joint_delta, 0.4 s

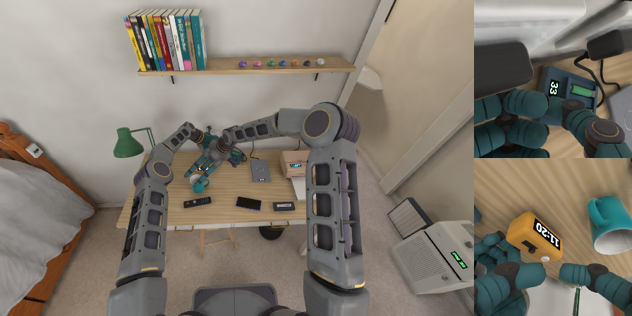R joints -5 50 15 92 -30 21 -109, 831 123 158, 34 40 -85, -80 60 -4, 17, tips 0 -24 208, 37 164 206, 0 21 211, -37 161 210. L joints 12 81 25 33 -7 55 69, 1020 37 53, 24 -59 -77, -28 -80 53, 0, tips 0 0 232, 37 -18 173, 0 -18 174, -37 -18 173. Torso joints 34. Camera 58 -3 987, 69 -3 -72, -5 -100 0

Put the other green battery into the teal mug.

R529549514346497647422501t500500500m500500500r500504496 L498505498494498503500500t500497499i500500500m500500500r500500500
